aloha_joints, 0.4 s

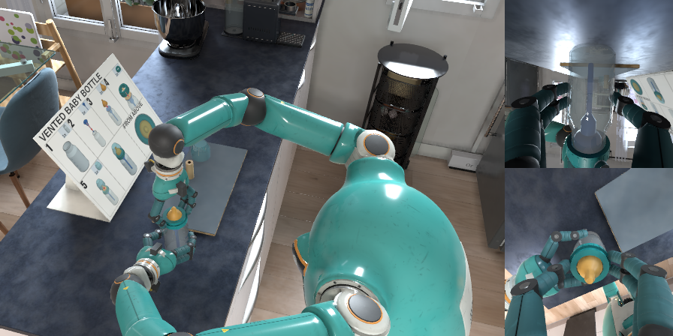R joints 121 29 -64 78 99 -104 -171, 481 53 143, 1 0 -100, -37 -93 -1, 52, tips 0 -35 145, 12 35 146, -12 35 147. L joints -62 146 64 97 21 42 -27, 478 54 66, 0 -94 -34, 100 0 1, 55, tips 0 39 145, 12 -34 146, -12 -33 147. Torso joints 426. Base. Camera 106 693 995, 20 -70 -69, -95 -32 4
[-1.078, 2.551, 1.109, 1.698, 0.369, 0.729, -0.478, 0.44, 0.000, 0.039, 0.145, 0.012, -0.034, 0.146, -0.012, -0.033, 0.147, 2.112, 0.512, -1.121, 1.356, 1.730, -1.808, -2.991, 0.42, 0.000, -0.035, 0.145, 0.012, 0.035, 0.146, -0.012, 0.035, 0.147, 0.426, 0.000, 0.000, 0.000]

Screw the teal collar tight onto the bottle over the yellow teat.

[-1.079, 2.551, 1.109, 1.698, 0.369, 0.730, -0.479, 0.32, 0.000, 0.007, 0.136, 0.012, -0.007, 0.138, -0.012, -0.007, 0.140, 2.106, 0.512, -1.126, 1.362, 1.726, -1.802, -2.885, 0.30, 0.000, -0.016, 0.140, 0.012, 0.020, 0.144, -0.012, 0.019, 0.144, 0.426, 0.000, 0.000, 0.000]
